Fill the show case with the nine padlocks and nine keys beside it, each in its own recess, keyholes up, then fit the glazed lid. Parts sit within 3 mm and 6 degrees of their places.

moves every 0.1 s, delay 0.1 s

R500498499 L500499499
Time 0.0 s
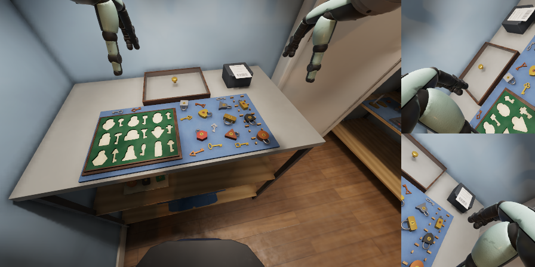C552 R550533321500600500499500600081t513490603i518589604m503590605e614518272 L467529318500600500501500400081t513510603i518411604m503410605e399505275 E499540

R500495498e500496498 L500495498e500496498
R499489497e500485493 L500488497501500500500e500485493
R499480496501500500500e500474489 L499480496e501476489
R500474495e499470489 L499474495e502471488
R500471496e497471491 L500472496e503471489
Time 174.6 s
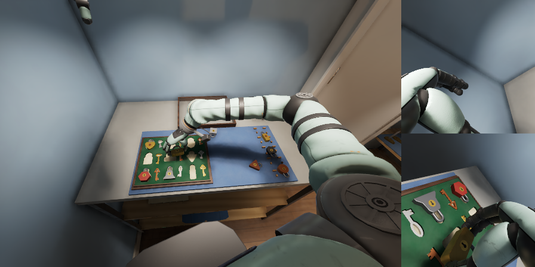C549 R479621331501600500403501477045t513510604i520568605m506568605e571562327 L453511329482598507546515413081t513510603i518411604m503410605e425479247 E478545

R487513497501509501500
R494511497500504501500
R498506498
hold
R500498499501500500500
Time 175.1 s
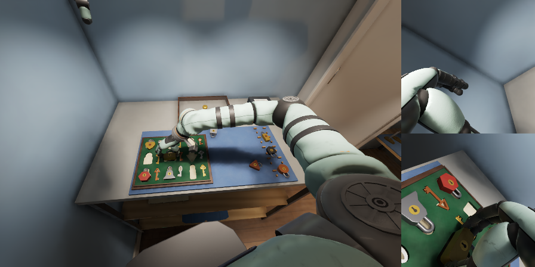C549 R473628330500600499400500492045t513510604i520568605m506568605e566566327 L453511329482598507546514413081t513510603i518411604m503410605e425479247 E478545

hold
hold
R499501499
R499504499
R499505498
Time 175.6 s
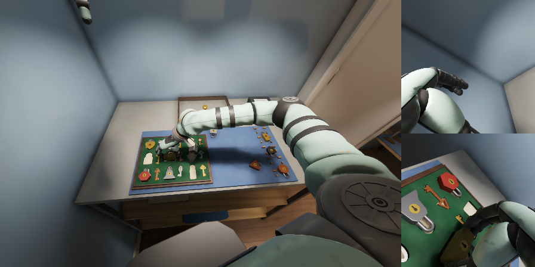C549 R473628331500600500400500492045t513510604i520568605m506568605e566566327 L453511329482598507546515413081t513510603i518411604m503410605e425479247 E478545

R499504498
R500502499
hold
hold
hold
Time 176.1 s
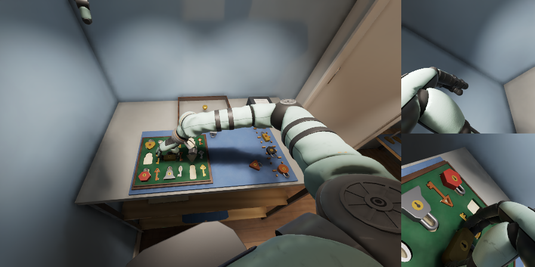C549 R473631331500600500400500492045t513510604i520568605m506568605e566568327 L453511329482598507546514413081t513510603i518411604m503410605e425479247 E478545

hold
hold
R501499499
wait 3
Rt501507500i499496500m500496500
Rt500499500i500499500m500499500
Ri500501500m500501500
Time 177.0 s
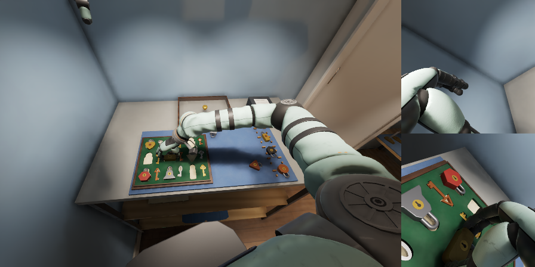C549 R473631331500600500400500492046t513510605i520568605m506568605e566568327 L453511329482598507546515413081t513510603i518411604m503410605e425479247 E478545

Rt500499500i500502500m500502500
Rt500499500i500503500m500503500
Rt500498500i500503500m500504500
Rt500495500i500505500m500507500
Rt500496500m500507500
Rm500506500
hold
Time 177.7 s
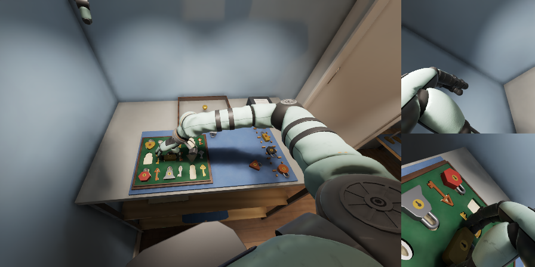C549 R473631331500600500400500492059t513504605i520575605m506575605e566568327 L453511329482598507546514413081t513510603i518411604m503410605e425479247 E478545

hold
hold
R500491498t500498500i500501500m499502500
R502482498
R512477498500504500500t500499500m500499500
R524477497500508500500
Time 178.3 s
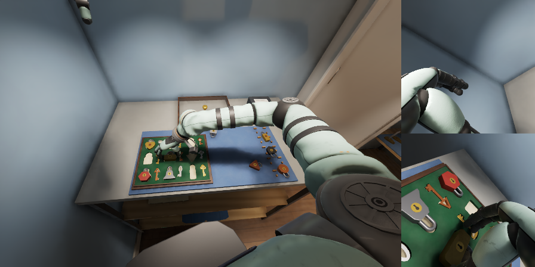C549 R473627330500600500400500492062t513503605i520576605m505579605e567565327 L453511329482598507546514413081t513510603i518411604m503410605e425479247 E478545

R539483495500512500500
R550491494500516500500m500499500
R555496494500517500500m500499500
R556498494499518500500
R556499494499518499500
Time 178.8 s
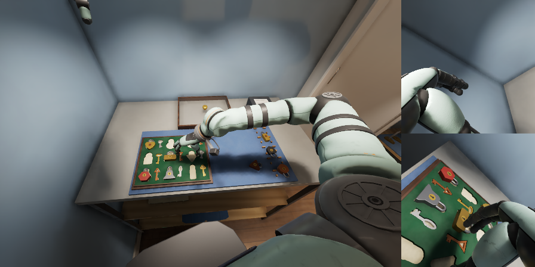C549 R495620329499600501401499517062t513502605i520576605m505577605e589558321 L453510329482598507546514413081t513510603i518411604m503410605e425479247 E478545

R556500495500518499500
R555500494500518499500
R555499494499518499500
R555499495499518500500
R555499495500518500500
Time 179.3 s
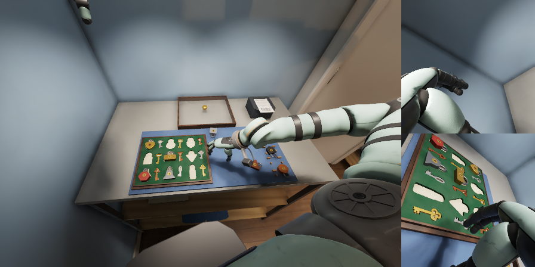C549 R526620326500600500413500549062t513502605i520576605m505577605e613546302 L452511329482598507546514412081t513510603i518411604m503410605e424479247 E478545

R555499494500517499500
R552500494500516499500
R544502495500515499500
R536503496500512499500
R525505497500508500500
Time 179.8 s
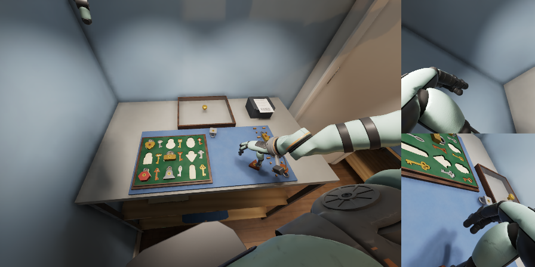C549 R552621324500600500431499572062t513502605i520576605m505577605e620527284 L452511329482598507546514413081t513510603i518411604m503410605e424479248 E478545

R514507498500505500500
R506505499
hold
R500498498
hold
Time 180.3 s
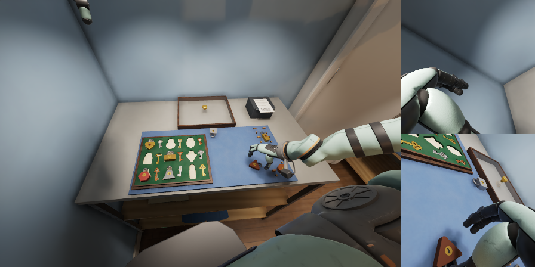C549 R562624323499600500439500580062t513502605i520576605m505577605e620525282 L452511330482598507546514413081t513510603i518411604m503410605e424479248 E478545

hold
R500505499t500502500i500498500m500497500
R500512499t500504500i500495500m500495500
R500514499t500504500m500495500
R501514499t500504500i500495500m500495500
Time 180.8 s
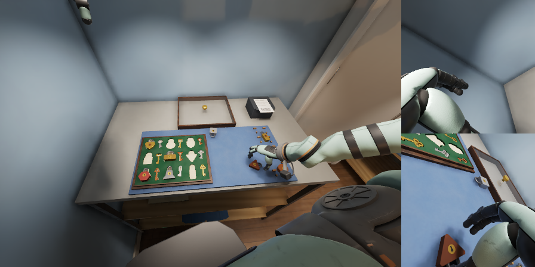C549 R562626323500600500439500580059t513503605i520575605m505575605e620527283 L452511329482598507546515413081t513510603i518411604m503410605e424479248 E478545

R500512498t500504500i500495500m500495500
R499509498t500504500i500495500m500495500
R499505498t500504500i500495500m500495500
R499502498t500504500i500495500m500495500
R500500499t500504500i500495500m500495500
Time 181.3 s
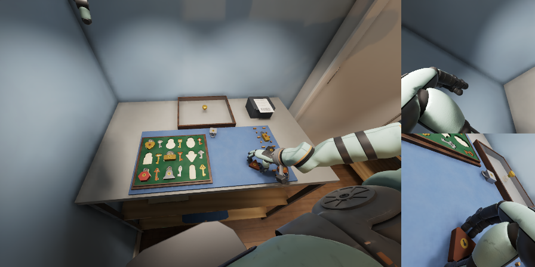C549 R562633323500600500439500580044t513510605i520566605m505566605e621533286 L452511329482598507546515413081t513510603i518411604m503410605e424479247 E478545

Rt500504500i500499500m500495500
Rt500501500m501500500
Rt500505499i499497499m500498499
Rt500510499i499494499m500496499
Rt500514498i499492499m499493498
hold
Rt501514498i499492499m500492498
R499497499
R499491499
R499483499500499500500
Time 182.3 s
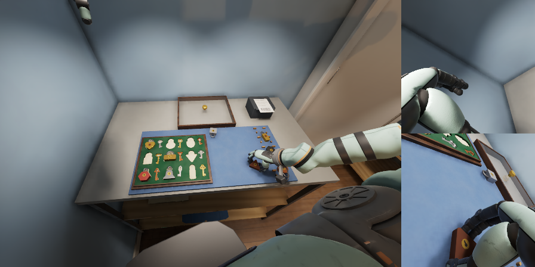C549 R562633323500600500439500580036t513513605i520562605m506562605e621533286 L452511329482598507546514413081t513510603i518411604m503410605e424479247 E478545

R495475499500497500500
R489470500500493500500
R479475501500486499500
R469484503500479499500
R463492505500475500500
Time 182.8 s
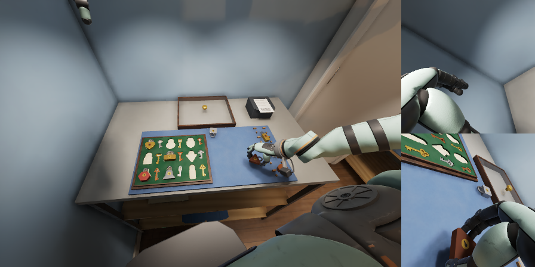C549 R558622324501600500430500572036t513513605i520561605m506562605e620526283 L452510329482598507546515413081t513510603i518411604m503410605e424479248 E478545

R461497506500474501500
R460498505500473501500e492527527
R460498503500473500500e487525530
R460498503500473500500e484528531
R460498503500473501500e479527531
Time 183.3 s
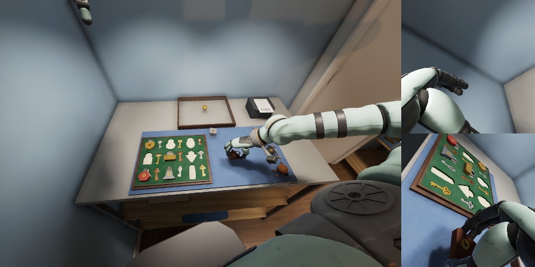C549 R536621327501600500405501531036t513513605i520561605m506562605e616540296 L452511330482598507546515413081t513510603i518411604m503410605e424479247 E478545

R460498504500474501500e475526531
R461498504500474500500
R461498504500474500500
R461498504501474500500
R462499504501474500500
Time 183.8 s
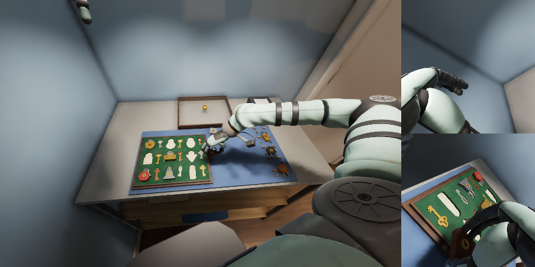C549 R515621330500600499402500480036t513513605i520561605m506562605e602554313 L452511329482598507546515413081t513510603i518411604m503410605e424479247 E478545

R464502503500476500500
R470507502500481501500
R478512501501486501500
R488514500501492500500
R496513500
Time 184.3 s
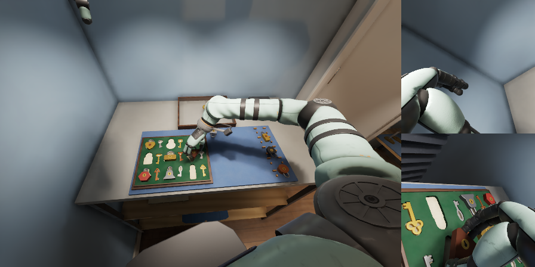C549 R498624332500600499418499443036t513513605i520561605m506562605e582564323 L453511329482598507546514413081t513510603i518411604m503410605e425479247 E478545

R499507499
hold
hold
hold
R500500499499500498500
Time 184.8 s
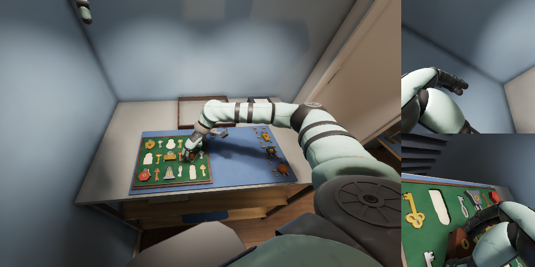C549 R497628333500600500419500441036t513513605i520561605m506562605e579567323 L453510329482598507546515413081t513510603i518411604m503410605e425479247 E478545

R500502500499501496500
R499503500499501497500
R499504499
R500502498
hold
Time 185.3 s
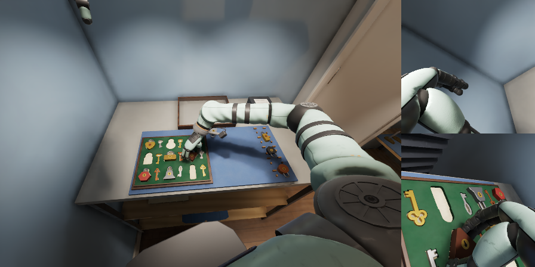C549 R497631333504600498419502442036t513513605i520561605m506562605e578567324 L453511329482598507546514413081t513510603i518411604m503410605e425479247 E478545

hold
R500499499t501511498i500495499m499495499
Rt500504500i500498500m500498500
Rt500499500i500501500m500501500
Rt500499500i500501500
Rt500498500i500502500m500502500
Rt500498500i500503500m500503500
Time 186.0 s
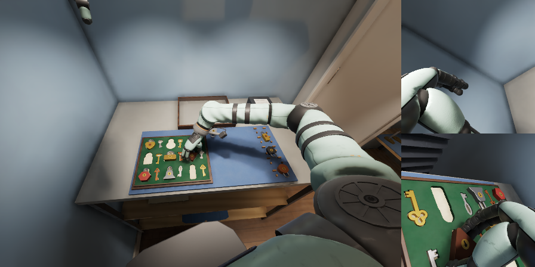C549 R497631333504600498419502442039t512511605i520563606m506563605e578568324 L453511329482598507546515413081t513510603i518411604m503410605e425479247 E478545

Rt500495500i500508500m500507500
Rt500497500i500509500m500509501
Ri500508500m500508501
Rm500507501
R499500498500500499500i500499500
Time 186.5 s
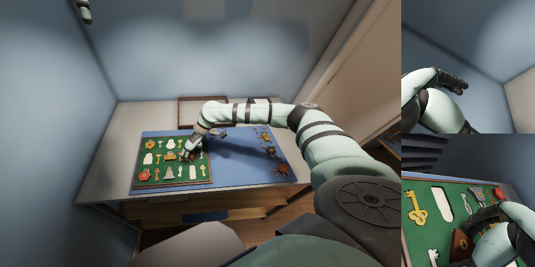C549 R497631333504600498419502442051t512508605i520573606m505570605e578568324 L453511329482598507546515413081t513510603i518411604m503410605e425479247 E478545

hold
Rt500501500
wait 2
R500492499t500495500i500505500m500510500
R501483498501499500500m500511500
R508477497501494501500m500504500
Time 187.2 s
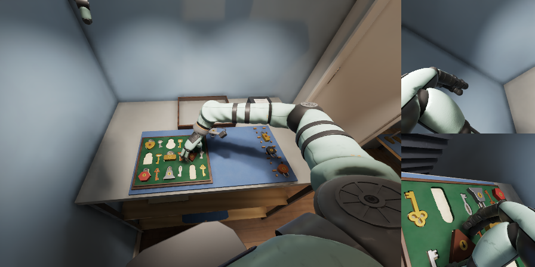C549 R497629333504600498419502442054t512507605i520572606m505575605e578567324 L453511329482598507546514413081t513510603i518411604m503410605e425479247 E478545

R518476496500488501500m500498500
R529482495499481501500m500496500
R537490494499475500500
R540496493499473500500m500498500
R541498493499472500500e512491496
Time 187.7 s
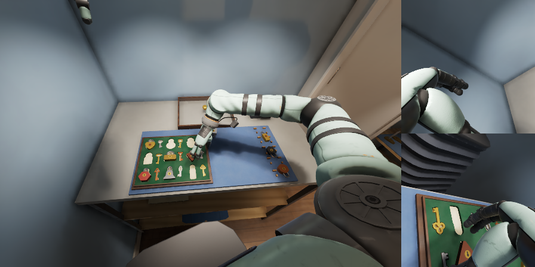C549 R509620331502600499438501422061t512503605i520576606m505577605e585561322 L453510329482598507546515413081t513510603i518411604m503410605e425479247 E478545

R542499493499472500500
R542499493499472500500
R542499493499472500500
R542499493499472500500
R541499493500471500500
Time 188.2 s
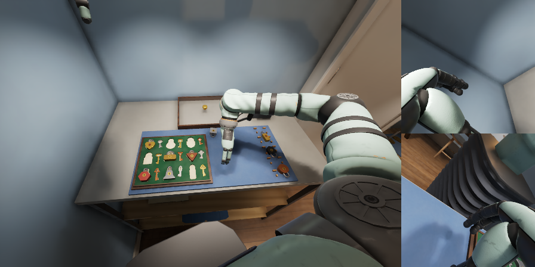C549 R532620328501600500485500401060t512503605i520576606m505576605e593556319 L453510329482598507546514413081t513510603i518411604m503410605e425479247 E478545

R541499493500471499500
R542499493500472499500
R542499493500472500500
R542498493500472500500
R542498492500472499500
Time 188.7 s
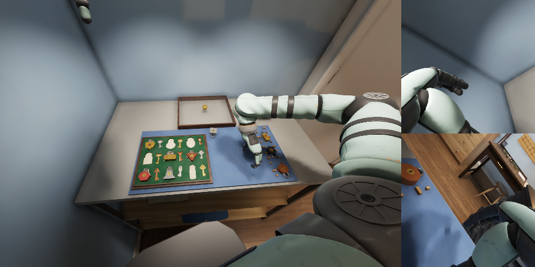C549 R555620325500600500537501407060t512503605i520576606m505576605e602552312 L452510329482598507546514413081t513510603i518411604m503410605e424479247 E478545

R542499492500472499500
R541499493499472499500
R540499493499473499500
R539499493500474499500
R535500494500477499500
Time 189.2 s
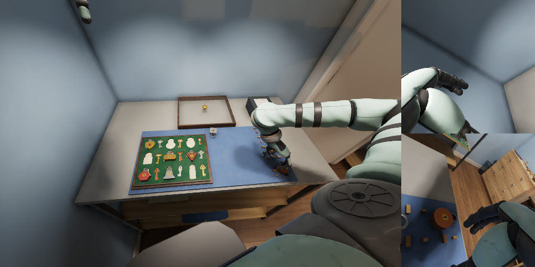C549 R577620321499600500579500438060t512503605i520576606m505576605e613545301 L452510329482598507546514413081t513510603i518411604m503410605e424479247 E478545

R528501495500481499500
R518503496501487500500
R511504497500493500500
R505502498500497499500
hold
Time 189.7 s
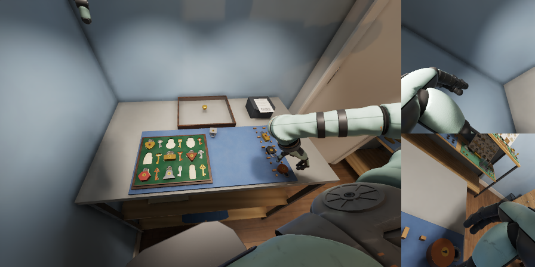C549 R591622320500600500594500465060t512503605i520576606m505576605e618539293 L452510329482598507546515413081t513510603i518411604m503410605e424479247 E478545

hold
hold
R499506499t500501500i500498500m500497500
R498513499t500504500i500496500m500495500
R498514500500501500500m500495500
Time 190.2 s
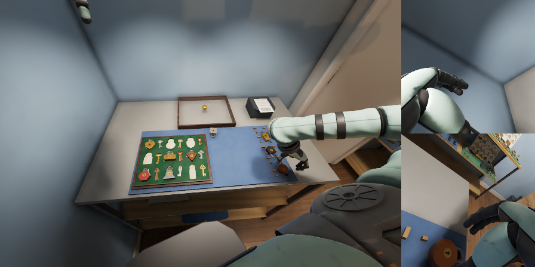C549 R591624320500600500594500466060t512503605i520576606m505575605e618540293 L452510329482598507546515413081t513510603i518411604m503410605e424479247 E478545

R498513500i500496500m500495500
R498512499t500503500i500496500m500495500
R499509499t500503500i500496500m500495500
R499505498t500504500i500496500m500495500
R500502498t500504500i500495500m500495500
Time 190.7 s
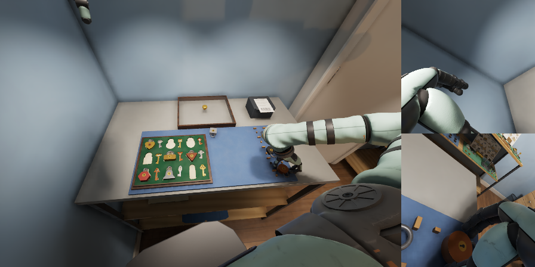C549 R590632320500600500594500465047t513508605i520569606m505566605e617547295 L452510329482598507546514413081t513510603i518411604m503410605e424479247 E478545

R500500499t500504500i500495500m500495500
Rt500504500i500495500m500499500
Rt500504500i500494500m500501500
R499499499t500505500i500494500
Rt500501500i500498500m500499500
Rt501505499i500497499m500496499
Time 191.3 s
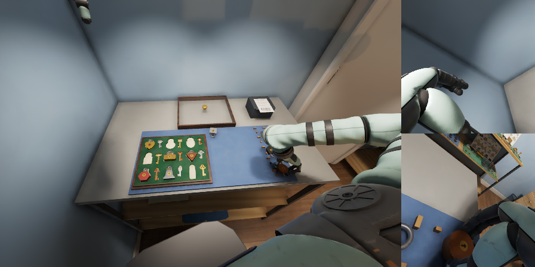C549 R590633320500600500594500465037t512514605i520562606m505564605e617547295 L452510329482598507546515413081t513510603i518411604m503410605e424479247 E478545

Rt501510498i499494498m500494498
Rt501514497i499492498m500493498
R499497499
R499490499t501512498
R499482499500501500500t501509499i499494499m500496499
R494474500500505500500
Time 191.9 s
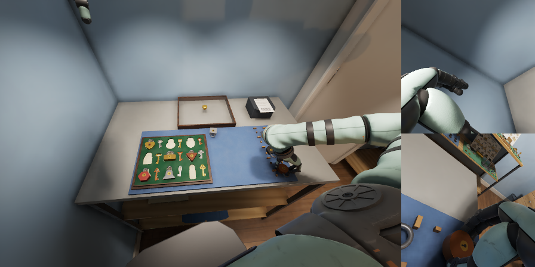C549 R590631320500600500594500465034t513515604i520561605m506562605e617546295 L452510329482598507546514413081t513510603i518411604m503410605e424479247 E478545

R487471502500510500500t501510498
R478477504500517500500t501512498i500493499m499495499
R469487506500524500500t501513498i500492499m499494499
R464494508500528500500t501514498
R463497508500529500500
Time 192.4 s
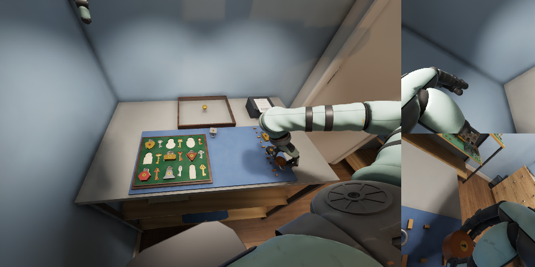C549 R583621322500600500585500447034t513515604i520561605m505562605e614544299 L452510329482598507546515413081t513510603i518411604m503410605e424479248 E478545

R463498507500529500500i499492498
R463498507500529500500
R463498507500529501500
R463498507501529501500
R464498507501529500500
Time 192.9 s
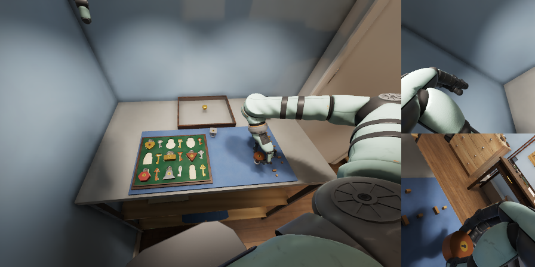C549 R561620327500600500539499408034t513515605i520561605m505562605e605551310 L452510329482598507546515413081t513510603i518411604m503410605e424479247 E478545

R464499507500529500500
R463499507501529501500
R463498507501528501500
R464498508501529501500
R464498508501529501500
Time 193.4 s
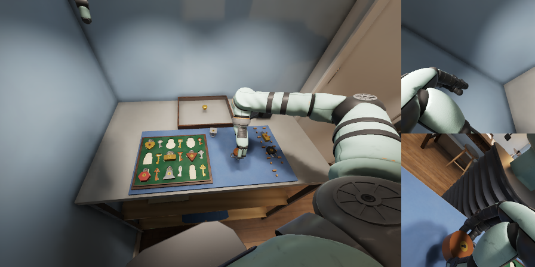C549 R543620331501600500490500400034t513515605i520561605m505561605e598555316 L452510329482598507546515413081t513510603i518411604m503410605e424479247 E478545

R464499507501529501500
R464499507501529501500e492504504
R464498507501529501500
R463498507501529501500
R464499507501529501500
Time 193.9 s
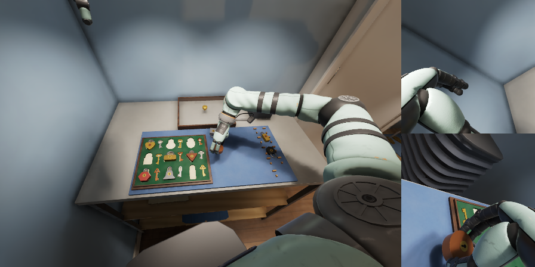C549 R521620336501600499435500424034t513515605i520561605m505561605e592558319 L452511329482598507546515413081t513510603i518411604m503410605e424479247 E478545

R464498508501529501500
R464498508502529500500
R463498507502529500500
R463498507502529501500
R463498507502529501500
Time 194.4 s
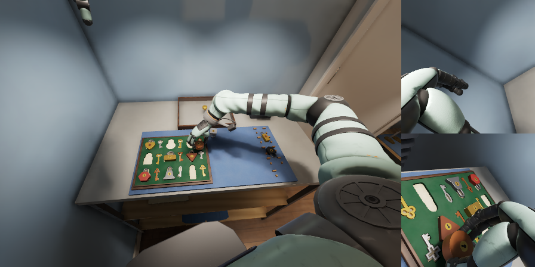C549 R501621341501600499405501469034t513515605i520561605m505561605e586560322 L452511329482598507546514413081t513510603i518411604m503410605e424479247 E478545

R464498507501530501500e478493510
R464498507501529501500
R464499507502528501500
R466501507502527501500
R471505505502523501500
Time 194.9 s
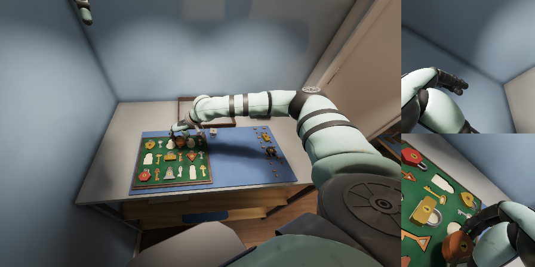C549 R483621346501600498402501519034t513515605i520561605m505561605e573558327 L453511329482598507546515413081t513510603i518411604m503410605e425479247 E478545

R478511504502518500500
R487513502502511500500
R495513500
R499507499501501500500
R500501499
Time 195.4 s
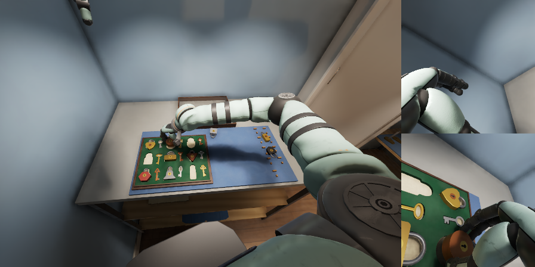C549 R471627348500600500413500550034t513515605i520561605m505561605e563564328 L453511329482598507546514413081t513510603i518411604m503410605e425479247 E478545

hold
hold
R499500498504499500500
R498503498506498500500
R499505498
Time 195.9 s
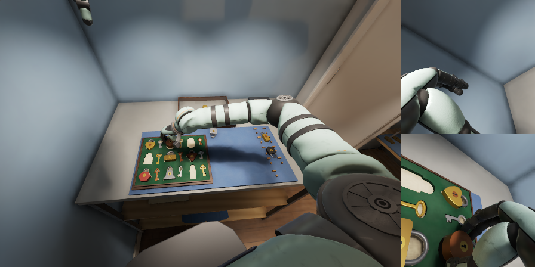C549 R471628349500600502413499550034t513515605i520561605m505561605e562565328 L453511329482598507546515413081t513510603i518411604m503410605e425479247 E478545

R500506499
R500503499
Rt500515497i498493499m501495499
hold
hold
